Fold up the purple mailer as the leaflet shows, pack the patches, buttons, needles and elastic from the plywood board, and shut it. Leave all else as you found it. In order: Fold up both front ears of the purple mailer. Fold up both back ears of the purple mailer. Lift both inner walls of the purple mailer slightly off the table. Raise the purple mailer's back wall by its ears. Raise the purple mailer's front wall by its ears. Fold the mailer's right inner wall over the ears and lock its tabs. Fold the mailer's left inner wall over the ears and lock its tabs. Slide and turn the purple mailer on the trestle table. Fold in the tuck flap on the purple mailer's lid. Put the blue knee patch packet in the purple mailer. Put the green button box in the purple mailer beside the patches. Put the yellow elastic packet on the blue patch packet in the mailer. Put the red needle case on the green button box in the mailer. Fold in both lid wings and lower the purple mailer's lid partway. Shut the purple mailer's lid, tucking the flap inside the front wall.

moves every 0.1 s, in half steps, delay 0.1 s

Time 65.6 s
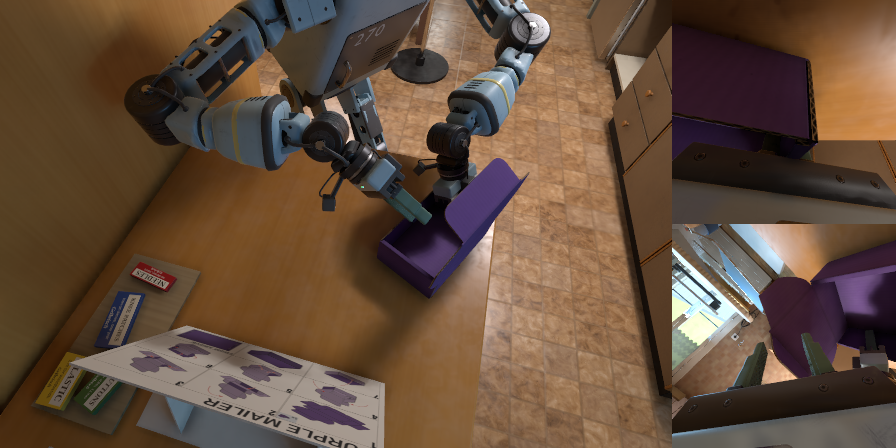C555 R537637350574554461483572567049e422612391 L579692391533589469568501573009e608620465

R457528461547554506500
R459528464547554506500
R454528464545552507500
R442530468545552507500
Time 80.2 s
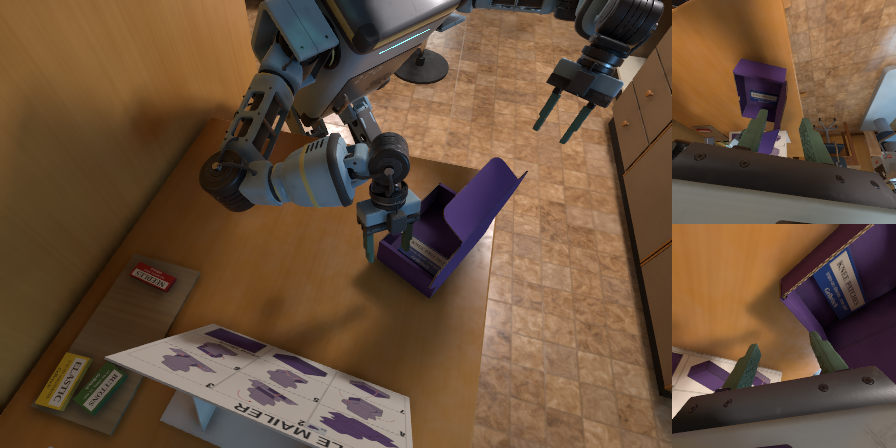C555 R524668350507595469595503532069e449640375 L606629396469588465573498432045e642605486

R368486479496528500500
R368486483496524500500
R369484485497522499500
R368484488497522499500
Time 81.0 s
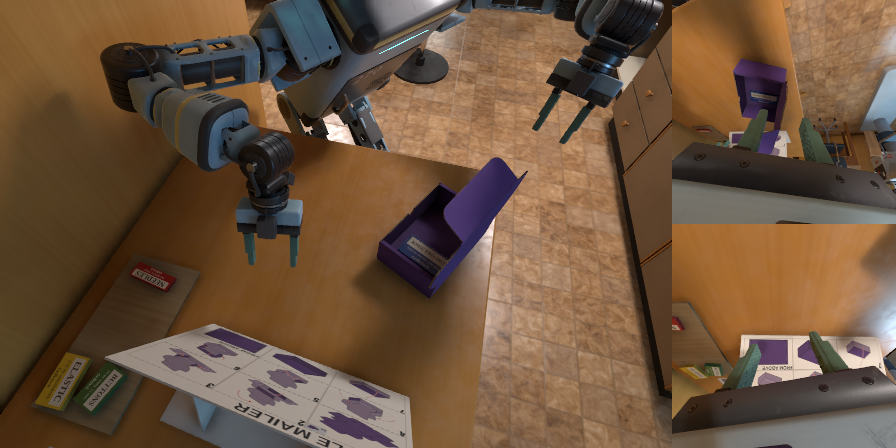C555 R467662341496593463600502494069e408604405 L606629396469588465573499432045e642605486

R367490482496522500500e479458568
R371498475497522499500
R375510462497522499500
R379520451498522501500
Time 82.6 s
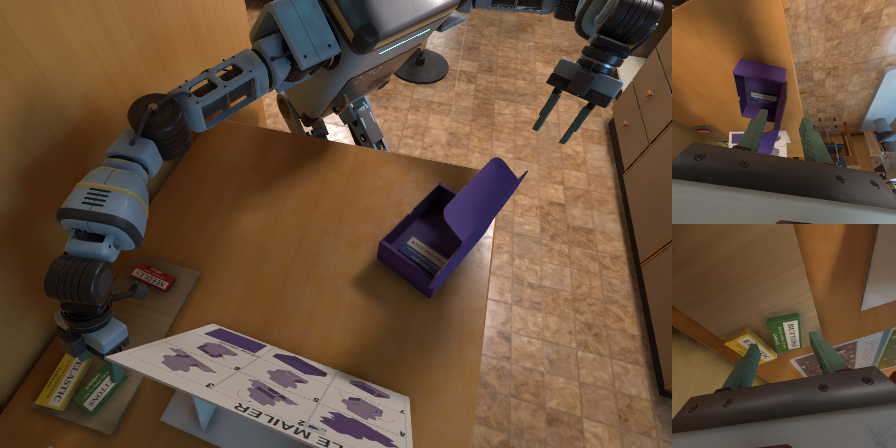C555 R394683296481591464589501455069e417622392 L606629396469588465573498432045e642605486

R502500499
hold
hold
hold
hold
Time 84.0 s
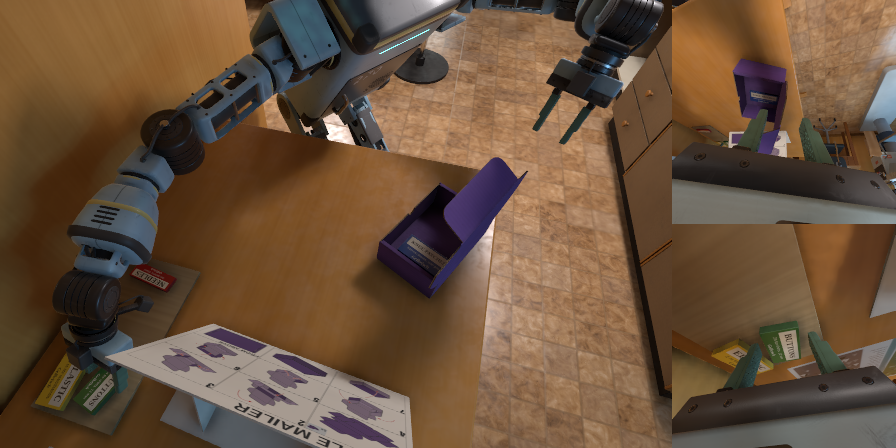C555 R394690294481591464589501455066e423628388 L606629396469588465573499432045e642605486

R500514500
hold
hold
R500506500500502500460
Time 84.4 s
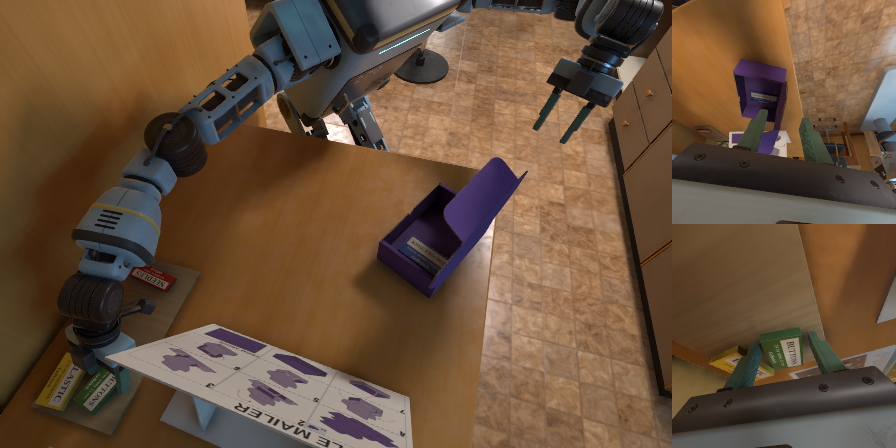C555 R394692294481591464589501455065e423629387 L606629397469588465573498432045e642605486

R500506500500502500460
R502506499500500500460
R502506499502498499490
R502502499502500499490
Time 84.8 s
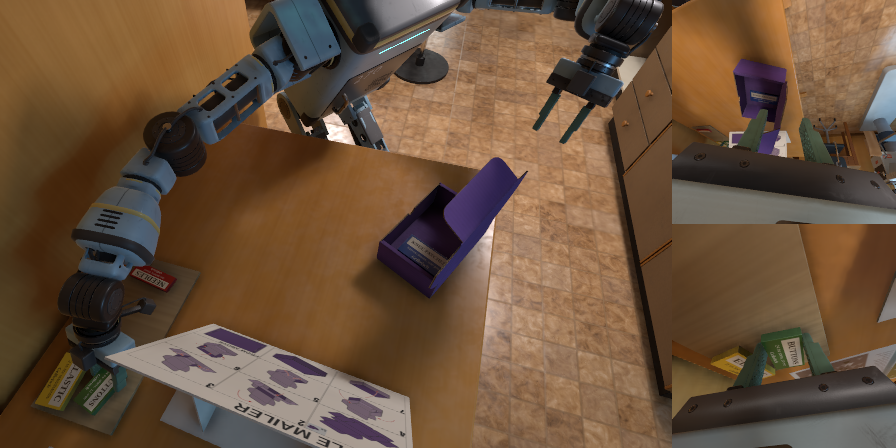C555 R393692294481591463589501454048e423629387 L606629397469588465573498432045e642605486

R502482499500500500490
R503454501500500500490
R505424515
R510414535
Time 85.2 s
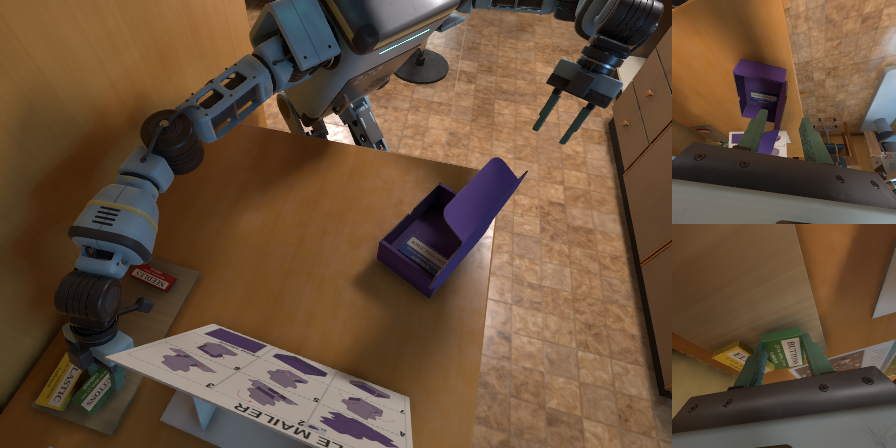C555 R394688294481591464589501454048e422627388 L606629396469588465573499432045e642605486

R516432557e440428564
R523460571
R529476579502498499500
R547474584502494499500
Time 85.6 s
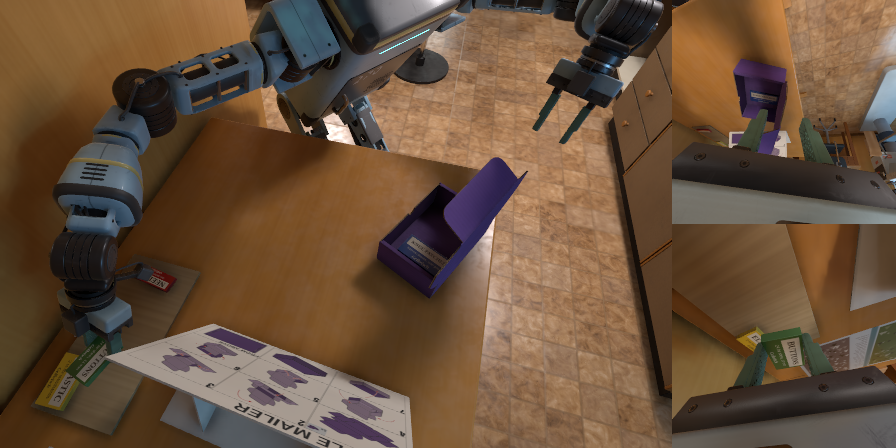C555 R397673304480591463589501454048e410612401 L606629396469588465573499432045e642605486

R571468588502490499500
R592468582504484498500
R611468569504480498500
R620470560504480498500e493478532
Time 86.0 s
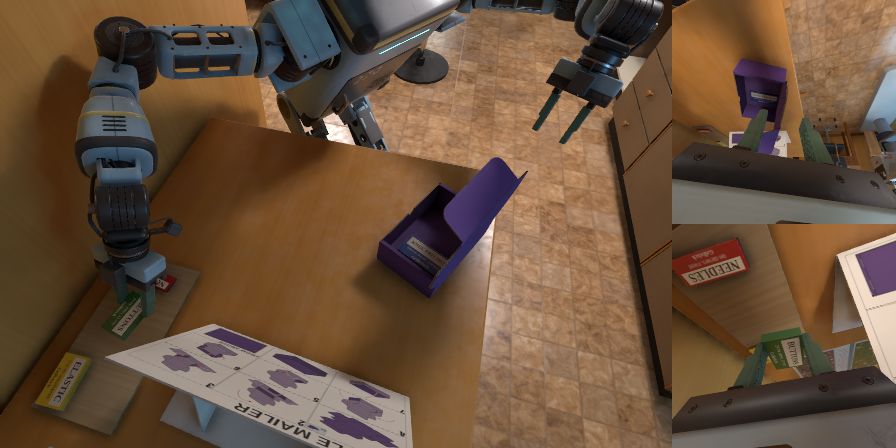C555 R411667323483591463592501461048e404598416 L606629396469588465573499432045e642605486

R621472558502478499500e495486522
R624478551502478499500e500494504
R630486544502476499500e506502484
R638500534502476499500e512522456
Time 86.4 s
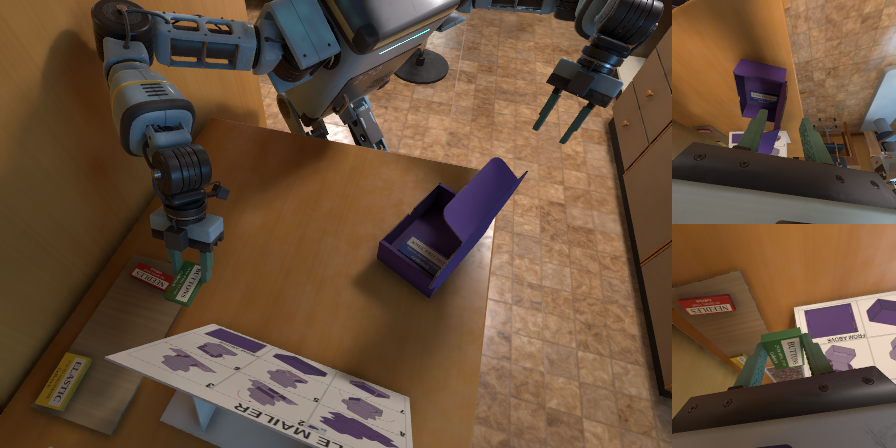C555 R437661335489592461597502476048e403594421 L606629396469588465573498432045e642605486

R644510522502476499500
R645516515502474499500
R646518514503474501500
R645516515503474501500
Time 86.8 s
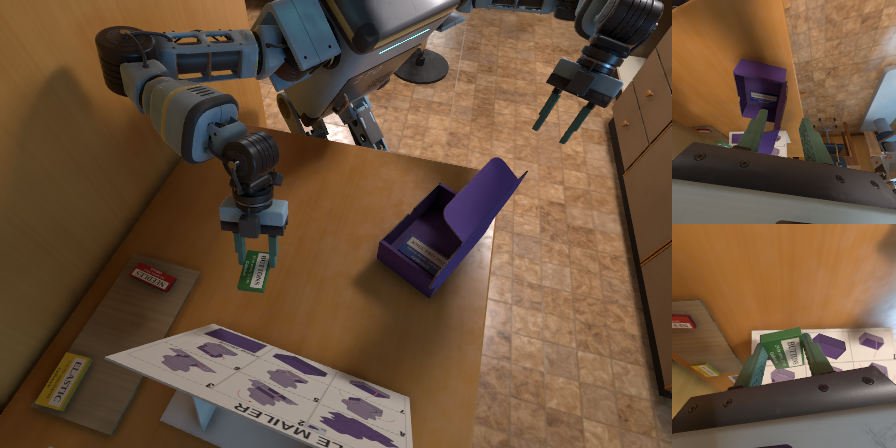C555 R467662341496592461600502494048e407602408 L606629396469588465573498432045e642605486

R642516514502476499500
R642518514502476499500
R645518515500474500500e612612420
R645516520500474500500
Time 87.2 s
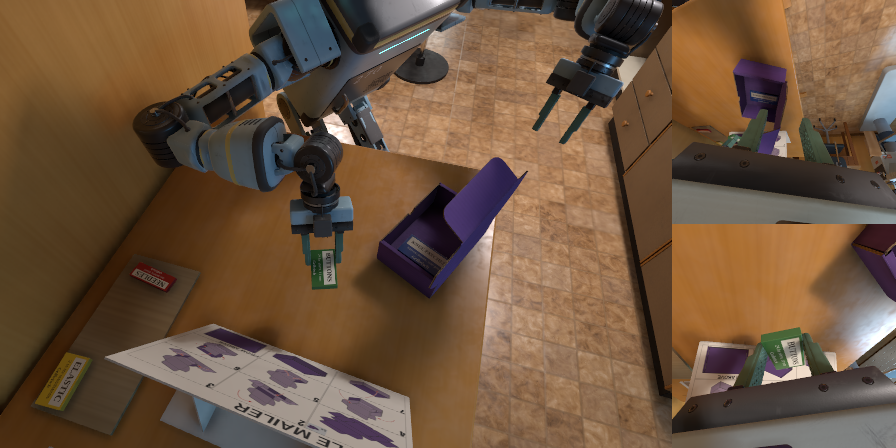C555 R498665345503593463599502513048e424628387 L606629396469588465573498432045e642605486

R644514527500472500500
R633514541502468499500
R619512558502464499500
R602508573502462499500e579520484
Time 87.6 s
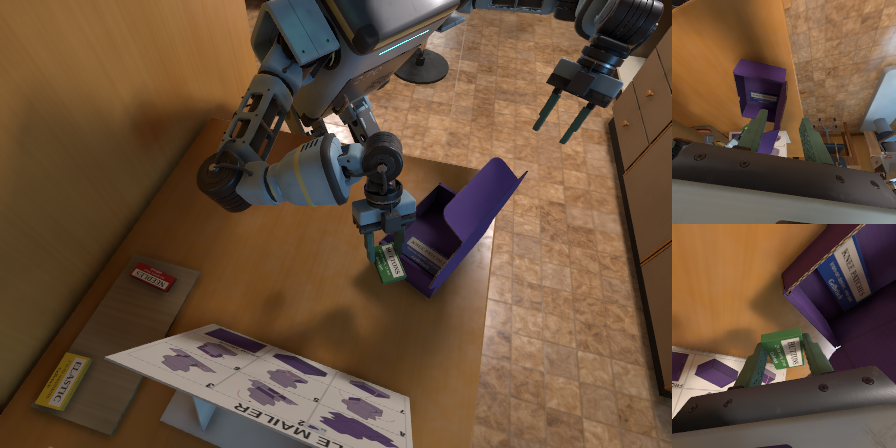C555 R529669351511593465594502534048e450643375 L606629396469588465573499432045e642605486

R591506583502462499500e568498485
R584506584502462499500e566498489 L500500500
R582506583502460499500e571510495
R573506574503464501500e570508498
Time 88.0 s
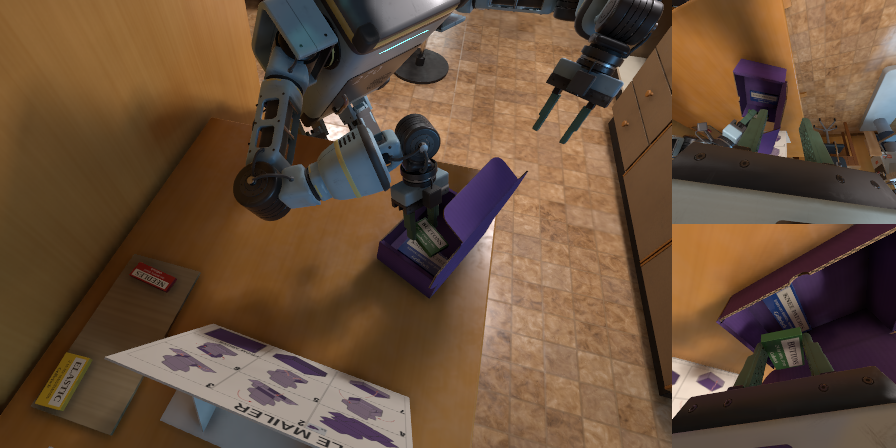C555 R549670369521593470581501559048e467645372 L606629396469588465573498432045e642605486

R560504560503472501500e556490496
R538502537502484499500e531484494
hold
hold
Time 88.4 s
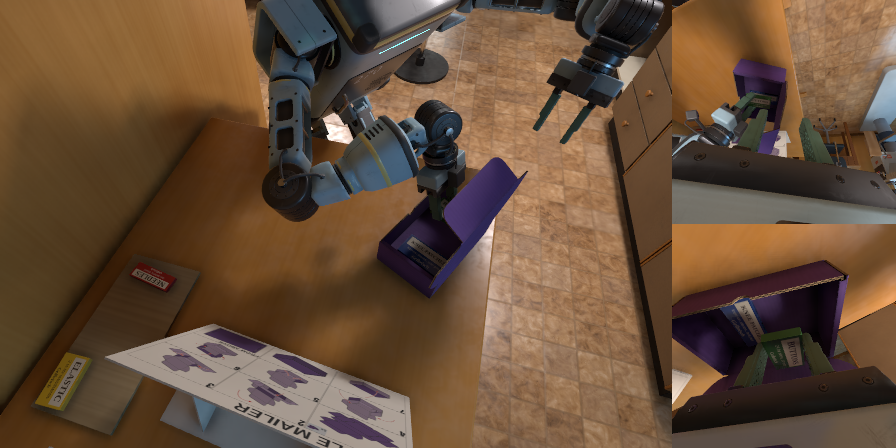C555 R562671382526594476567501575048e479645371 L606629396469588465573499432045e642605486

hold
hold
hold
R500520496
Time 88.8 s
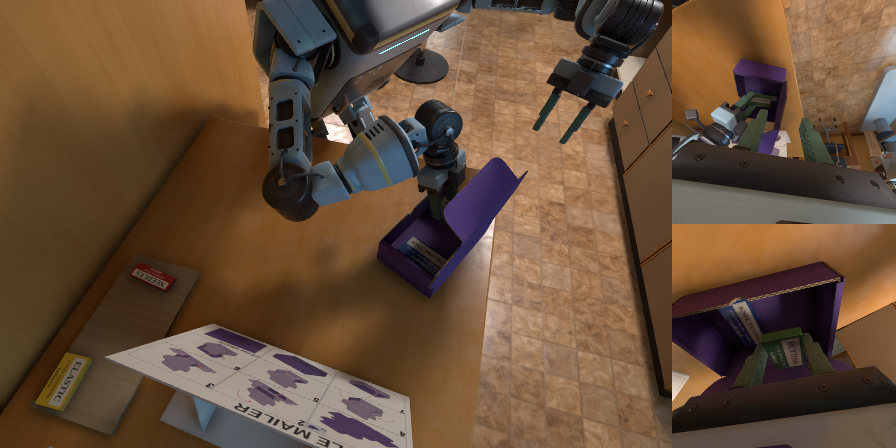C555 R562671382526594477566500575048e479645371 L606629396469588465573498432045e642605486

R500544491500498500500
R500562491
R502570495
R505570496
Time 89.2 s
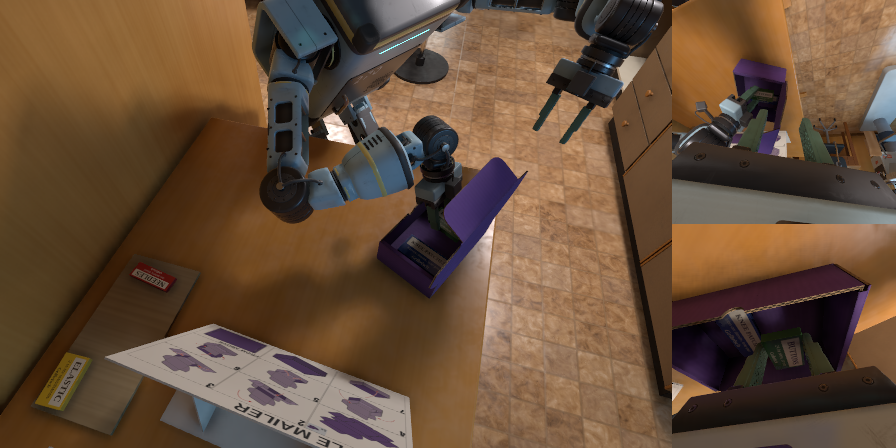C555 R562681381526594477566500575048e476648373 L606629396469588465573498432045e642605486

R505562493
R505546496
R502530499
R499516503
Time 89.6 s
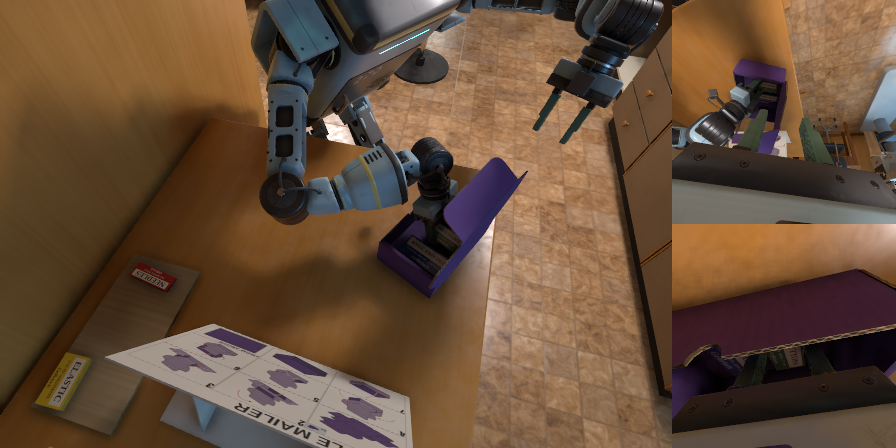C555 R564692379527593476566500575048e475654375 L606629396469588465573498432045e642605486

R499512503
hold
hold
R499512503504500503519
hold
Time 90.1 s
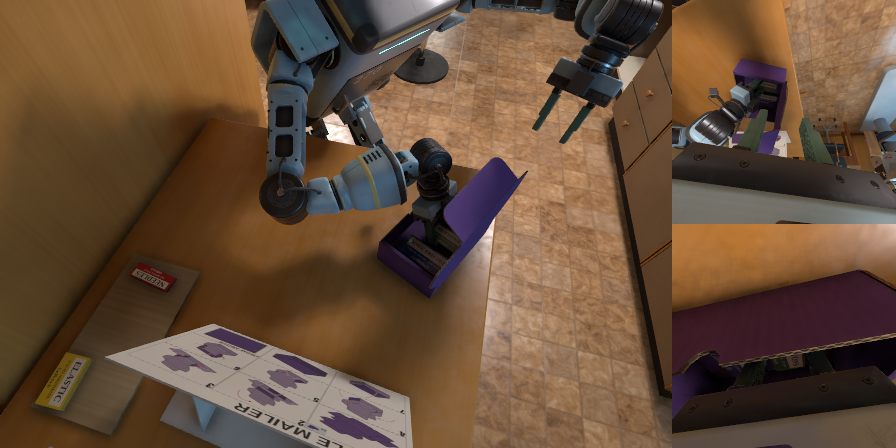C555 R563693379527593475566500575048e474654375 L606629396469588465573498432045e642605486

hold
hold
R497494508
R487464515e498480492
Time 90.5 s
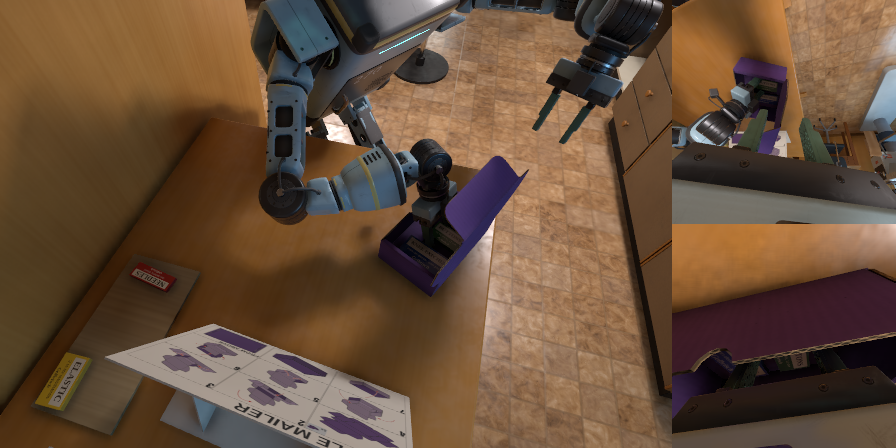C555 R563693379527593477566500575067e474654375 L606629396469588465573498432045e642605486

R477424517e495462485
R467396520498502501500
R451402495497510499500
R430434442496524500500
